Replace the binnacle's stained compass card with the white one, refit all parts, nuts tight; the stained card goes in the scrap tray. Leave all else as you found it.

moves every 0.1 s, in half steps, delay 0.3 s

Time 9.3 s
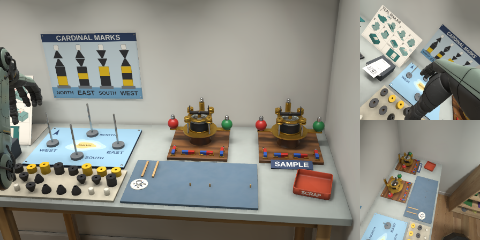C527 R352653570500600500505500600115t519487648i527625649m505626650r484626645e361655477

hold
B500500497
B500500491
B500500481
B500500471
R504500500 B500500463
B500500456
B500500449
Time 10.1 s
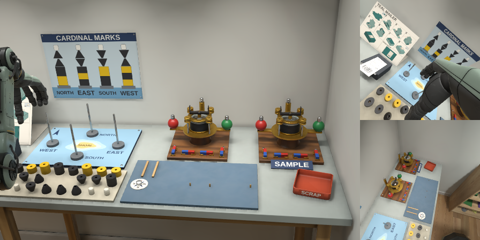C527 R361653570500600500510500600115t519487648i527625649m505626650r484626645e366655477

B500500444
R502500501 B500500440
B500500437
B500500436
B500500437
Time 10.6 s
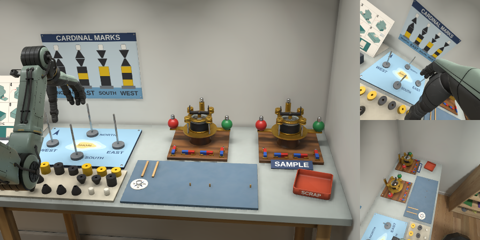C527 R393653569500600500527500596115t519487648i527625649m505626650r484626645e379655477

B500500439
B500500442
B500500446
B500500452
B500500458
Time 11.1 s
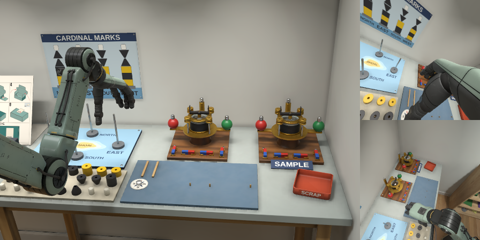C527 R435653557500600500550500587115t519487648i527625649m505626650r484626645e399654471

B500500466
B500500475
R497500501 B500500485
R495500502 B500500494
B505500499
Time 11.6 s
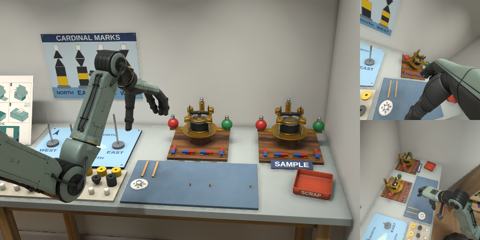C527 R461653543500600500563500577115t519487648i527625649m505626650r484626645e413654464

B513500500
B524500500
B533500500
B541500500
B548500500
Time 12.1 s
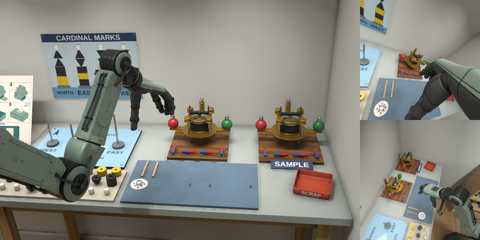C527 R467652545500600500565500576115t519487648i527625649m505626650r484626645e418655467

B553500500
B557500500
B558500500
B558500500
B555500500
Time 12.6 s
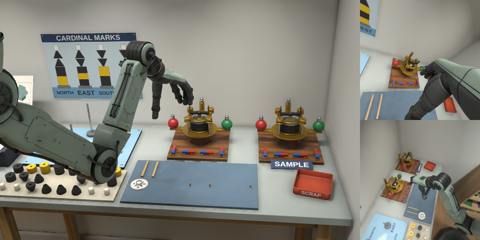C527 R483653564500600500565500576115t519487648i527625649m505626650r484626645e431655483

B551500500
B545500500
B538500500
R499498497 B530500500
B521500500
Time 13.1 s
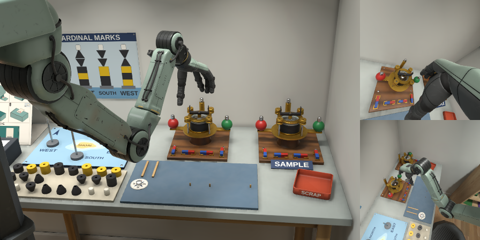C527 R504653589500600500565500576115t519487648i527625649m505626650r484626645e455654510

B510500500
hold
hold
hold
hold
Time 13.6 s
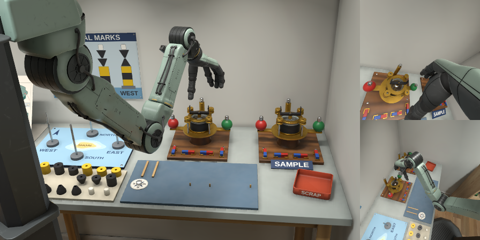C527 R511654597500600500565500576115t519487648i527625649m505626650r484626645e461654518

hold
Rm500498500
Ri497500500m500477498r500488501
Ri495500500m501448482r500451492
Ri493500499m502436455r501430465
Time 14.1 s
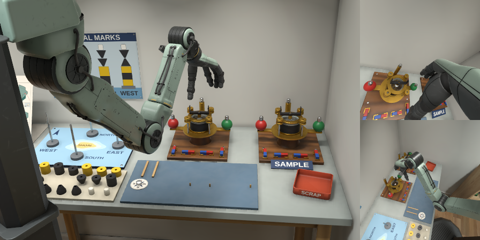C527 R510653597500600500565500576115t519487648i527625649m505626650r484626645e461655517

Rm502454450r503441438
Rm502481465r502473445
Rr501495471
Rm500498492r501500491
Ri500501500m500500494
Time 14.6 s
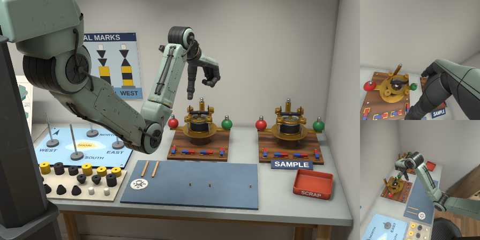C527 R510653596500600500565500576081t520487647i520621650m507553598r486548588e461655517

R499506508500512500500t500503501i500497500m500500496
R497516518500528500500t500507501i500496500
R496524528500544500500t500510501i500495500
R495528537500556500500t500506500i500495500
R493530540501560498500t500504500i500495500
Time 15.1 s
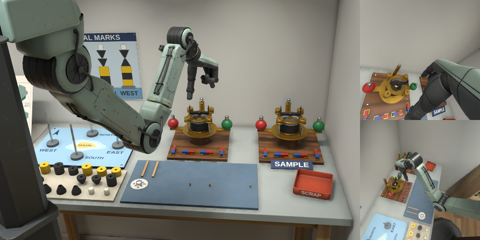C527 R510654597500600500570500571078t520488648i520619650m508553590r487548580e460655518

R493532540499562497500t500501500i500499500
R494532538498562499500t500514501i500487501m500500498r500501498
R494532538501562498500t500502500i499500500m500499500r500501500
R496528535501554498500t500505500i500495500m500499500
R496522528500542500500t500496499i500506499m500500501r500500501
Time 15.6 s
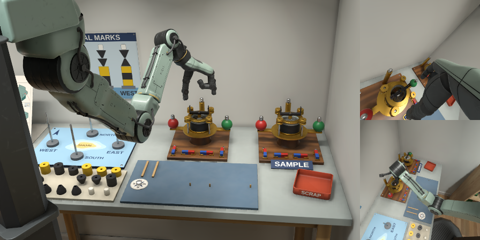C527 R509663608499600500597501525065t520498649i520612650m508553590r487548579e453650527

R498512516500526500500
R498504506501510498500
hold
hold
hold
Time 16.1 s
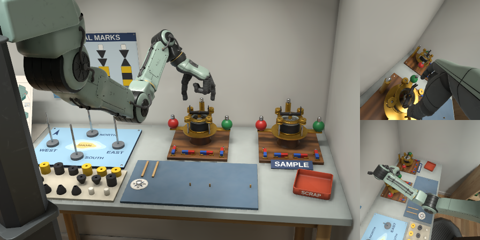C527 R508669615500600500599500485061t520501649i520611650m508552590r487549579e451639538

hold
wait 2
R500516500
R500534500
R500542500500502500500
R500540500
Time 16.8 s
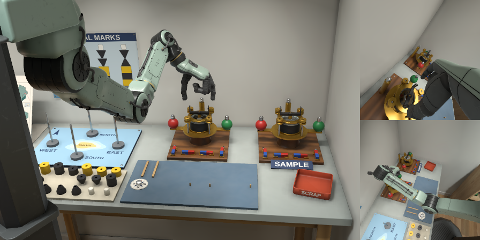C527 R508669615500600500599500485062t520501648i520611650m508552590r487549579e451640538

R498534499
R498524499
R500512500
hold
hold
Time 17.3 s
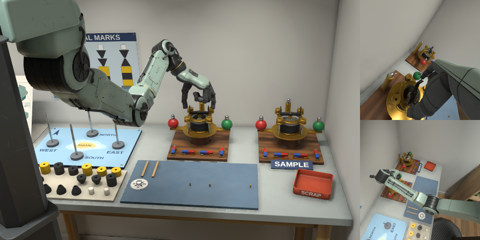C527 R508679615500600500599500484062t520501648i520611650m508552590r487549579e450642536

Rt500503500i500497500
Rt500507500i500494500
Ri500494500
Rt500506500i500494500
Rt500505500i500494500
Rt500505500i500494500
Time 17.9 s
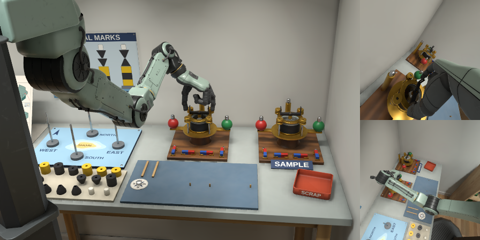C527 R508680615500600500599500484057t520504648i520608650m508552590r487549579e450642536

Rt500503500i500497500
Rt500506500i501494500m500500498r500500498
Rt500510500i501490500m500499496r500500496
Rt500511500
R500498500t500512500i500488500m500500496r500500497
R500490500m500500496r500500497
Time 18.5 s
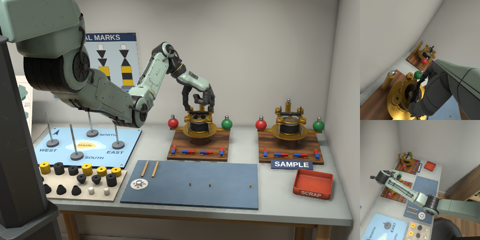C527 R508680615500600500599500484049t520509648i520602650m508552588r487549577e450642536

R500482500m500500496r500500497
R500474500t501512500m500500496r500500497
R501468496500498500500m500500496r500501497
R507468488500492500500
R516474474499482502500m500501497r500501497
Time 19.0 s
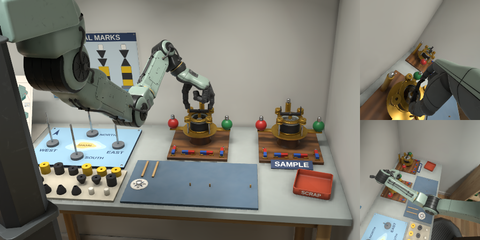C527 R508678615500600500599500484048t520510649i519602650m508552582r487549573e450642536

R530488456499468502500
R541502436500456500500m500501498r499501498
R550512425500448500500m500501498
R554514420500442500500
R553520417500440500500
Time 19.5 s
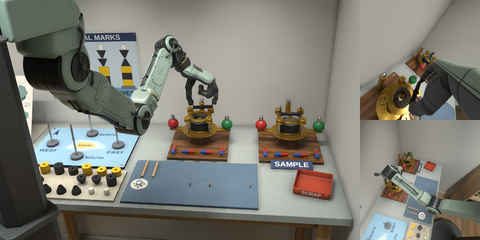C527 R512671608500600500600500503048t520510649i519602650m508553577r487550569e452647531

R553530417500442500500
R551540421500446500500
R547550426500448500500
R546556430500448500500
R543560431500450500500
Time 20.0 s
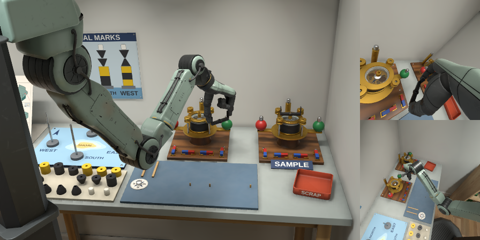C527 R527678585500600500583500555049t520510649i519602650m508554575r486551568e459662507

R542560433502452501500
R544562433502452501500
R544560433500452500500
R544558435500454500500
R534556449500464500500
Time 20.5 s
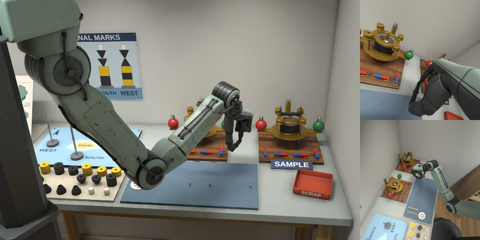C527 R541695564500600500543500590049t520510649i519602650m508554575r486551568e465667489

R519552467500478500500
R508540484498488499500
R501528496
R499514502
Rt500512500i502488500r500501499
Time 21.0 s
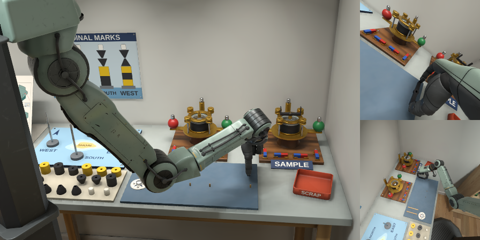C527 R548709552499600501516500599049t520510649i519602650m508554575r486551568e472665484

R500502500
hold
Rt500511500i501489500
Rt500505500i500495500
R500500500t501500500i499500500
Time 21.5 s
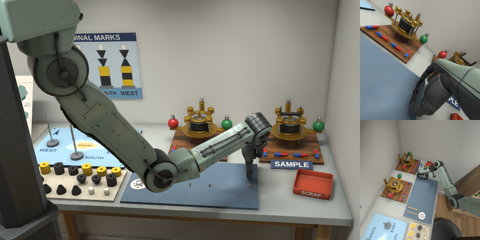C527 R548712552500600500515500599049t520510649i520602650m508554575r486552567e472665484

Rt500499500i500501500
hold
R500498500t500499500i501501500
R498492499t500498500i500502500
R500482500t500494500i500506500m500499502r500499502
R500474500m500499507r500498506
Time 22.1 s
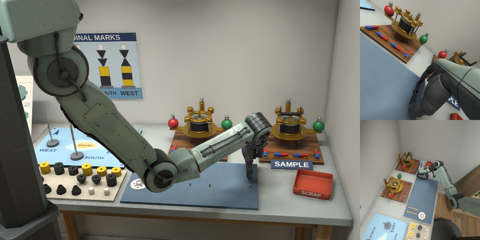C527 R548712552500600500515500599051t520508649i520604650m508554575r486552567e472665484

R500468500m500498509r500499506
R500470500m500499509r500499507
R500480500m500500507r501499506
Rr501498505
Rr500499503
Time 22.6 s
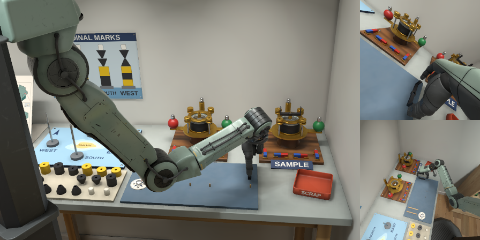C527 R548705552500600500515500599059t519502649i520610650m508552583r486550573e473664485

Rm500501501
Rr500500501
Rt510506501i500507499m500500504
Rt545530498i503526493m499504525r500498512
Rt566561480i508541484m497545558r497517547
Rt555585458i510547473m497609543r493572562
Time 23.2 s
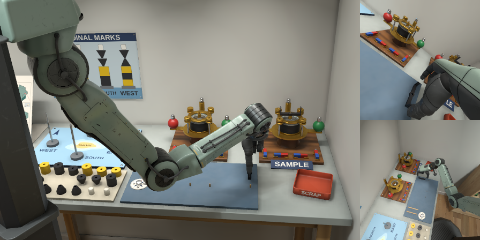C527 R548704552500600500515500599060t520502649i520610650m508553589r487548579e473664485

Rt510590445i511532478m499618507r491621524
Rt482565457i507517486r494601491
Rt483530479i504507493
Rt489508497i499496504m501502498r500510491
Rt496489509i491466525m499463519r501485511
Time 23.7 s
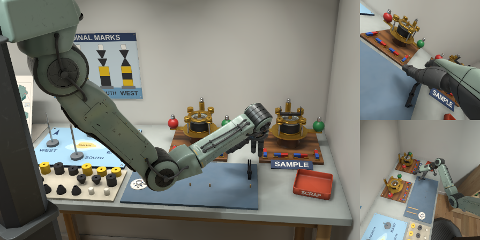C527 R548704552500600500515500599042t589604601i532666623m505665638r478643639e473664485

Rt489473515i488427534m500410513r504433521
Rt478456513i493405522m502387468r507392490
Rt464448499i498425504m503420446r508405450
Rt468460492m502469455r508453439
Rt479477493i500487497m501495483r503490464
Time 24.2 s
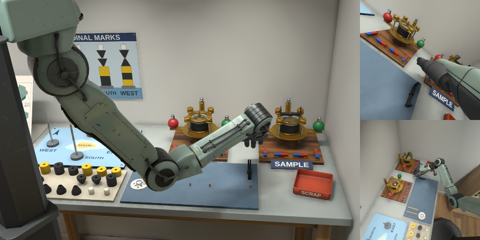C527 R548704552500600500515500599000t566604603i523617651m505607649r479621643e473664485

Rm500499493
Rt489491496i499507501m500500495r500500497
R491490507503502499500t490493497i499506500m500500496
R480474520504504500500t491490498i498511502
R464468533506508500500t491493496i498511503
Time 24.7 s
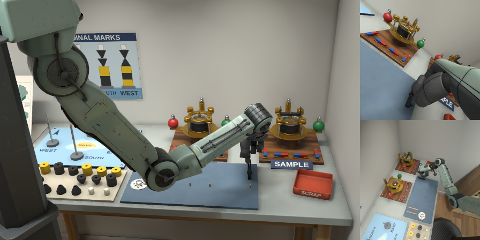C527 R548704552500600500515500599000t540563602i525549646m508552593r487548581e473664485

R449468545511510500500t496496498i498508503
R442468551513510500500t497498498i499501501
R442468553513512500500i500497500
R442468553513512500500
R442468553513510500500t500500499
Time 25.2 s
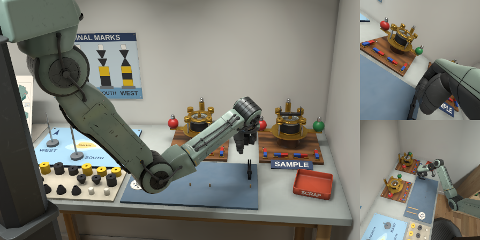C527 R541698559500600505521495598000t529553599i523561648m508552590r487549580e467667485

R442468551511510500500i500501501
R442470551511512500500t500501499i500501501
R442470553513512500500i500500501
R442468553513512499500i500497500
R440468552513512499500
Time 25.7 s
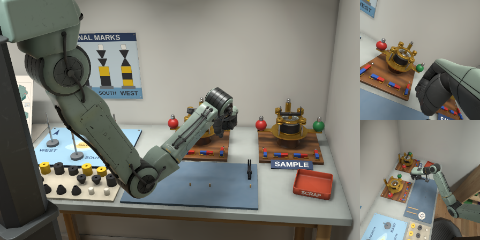C527 R523688576502599517532483593000t528552597i523559649m508552590r487549580e455671486

R440468552513510500500i500499500
R442474553513510500500
R442482553513512500500
R455504541509508499500
R475528521506504500500
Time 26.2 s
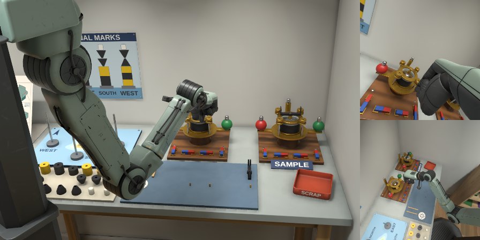C527 R508679589505596527541473587000t528553597i523558649m508552590r487549580e448673488

R491538507
R499536502
R500522500
hold
R500502500
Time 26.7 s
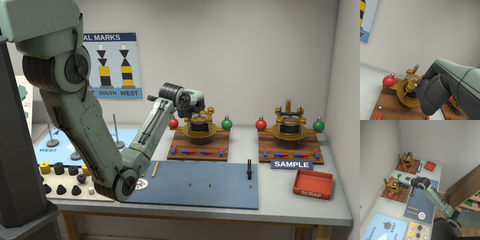C527 R498682599507594533547467582000t528553597i523558649m508552590r487549580e442674487

hold
hold
hold
hold
hold
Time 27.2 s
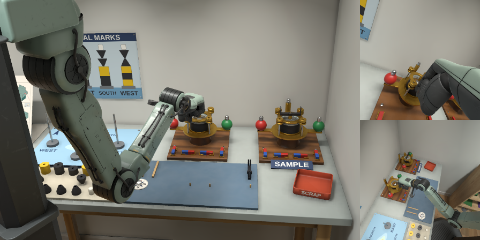C527 R498685599507594534547467582000t528553597i523558649m508552590r487549580e441674486

R510498514
R519500529
R509500538
R492500538
R478498530501500498500
R468500518
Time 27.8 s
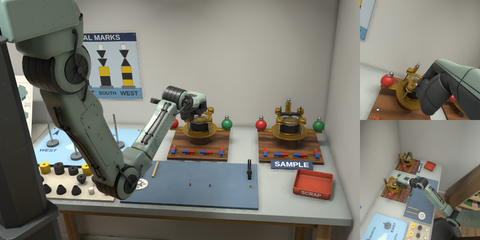C527 R501685604507594534547468582000t528553597i523557649m508552590r487549580e444673490

R460500504i500498499
R459500491i501496499
R470500472
R488500459i501495498
R511500459i500495498
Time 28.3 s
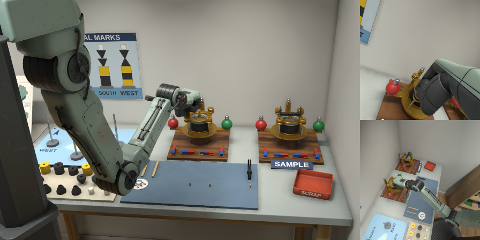C527 R494685608507594534547467582000t528553597i522562650m508552590r487549580e442673492

R533500470
R548500492
R547500516
R526500533i500501500
R500500540i500502501
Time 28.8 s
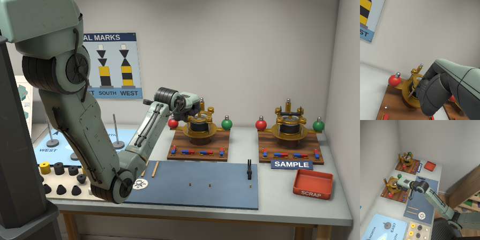C527 R495685600507594534547467582000t527552597i524553647m508552590r487549580e440675486

R479500533
R464500523i499503501
R454500508
R454500491
R470500472
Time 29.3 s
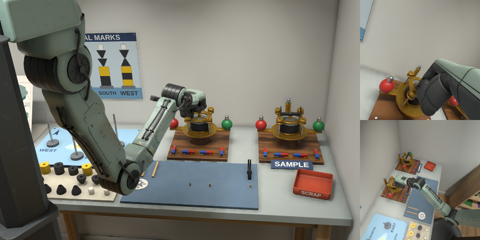C527 R498685608507594534547467582000t528553597i523561650m508552590r487549580e443672492

R490498460i501495498
R512500462
R535500470i500498499
R548500490
R550500515i500501500
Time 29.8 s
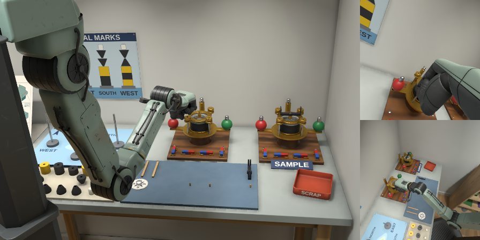C527 R491685603507594534547467582000t528553597i524556648m508552590r487549580e439674487

R528500534i499505502
R497502542i499505502
R477500532i499502501
R468498518i500501500
R461498502
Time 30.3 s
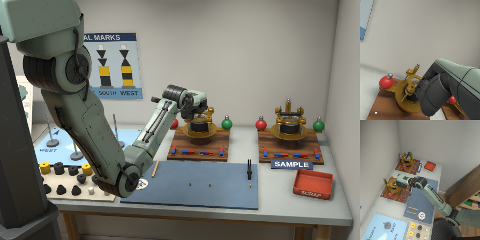C527 R501685605507594534547467582000t527552597i523556648m508552590r487549580e444673490

R459500491i500498499
R469500475i500496499
R486500463i501494498
R511500459i501492498
R534500466i501494498
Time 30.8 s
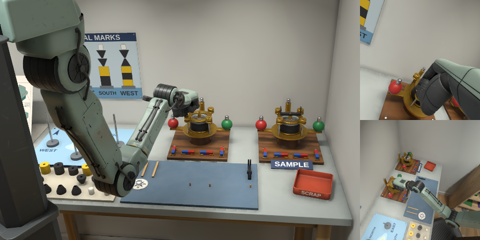C527 R492685606507594534547467582000t528553597i522566651m508552590r487549580e440674489

R557502485i500494498
R555502512i500496498
R528500534
R496500539i500502501
R476498529
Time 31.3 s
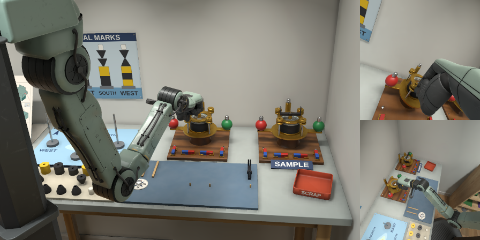C527 R500685601507594534547467582000t528553597i524553647m508552590r487549580e443674488

R463498520
R457500507i500499500
R454502491
R467500473i500495499
R488498459
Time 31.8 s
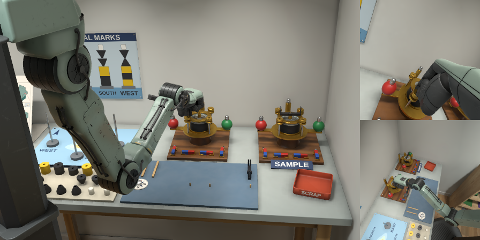C527 R495684609507594534547467582000t528553597i523561650m508552590r487549580e443672492

R513500460i500497499
R535502470i500496499
R548502492
R548502514i499502501
R527500531i499506502
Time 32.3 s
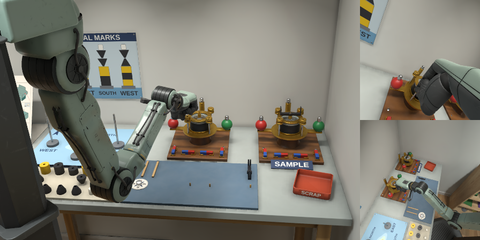C527 R494684601507594534547467582000t528553597i524554648m508552590r487549580e440675486

R498500540i499506502
R477500532i499503501
R465500519i499503501
R458498503
R457498490i500497499
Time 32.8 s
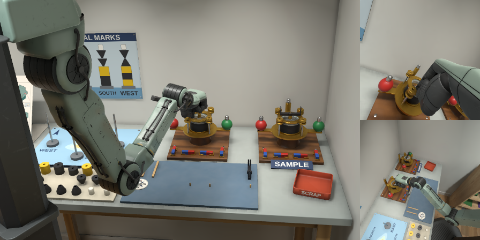C527 R500685607507594534547467582000t528552597i523559649m508552590r487549580e444672492

R467500468i500496499
R487500450
R525500452
R556502465i501495498
R544502485
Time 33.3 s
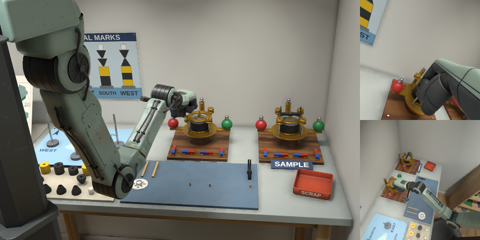C527 R490684603507594534546467582000t528553597i523560650m508552590r487549580e439674487

R513502499
Ri500502501
hold
hold
hold
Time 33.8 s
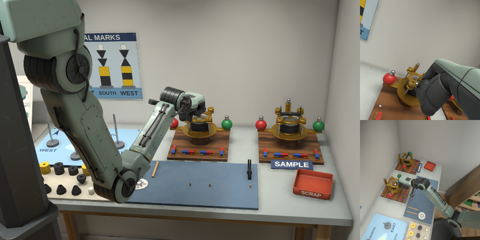C527 R498684599507594534547467582000t527552597i524556648m508552590r487549580e441674486

R502502501
R500502500
R501500498
hold
hold
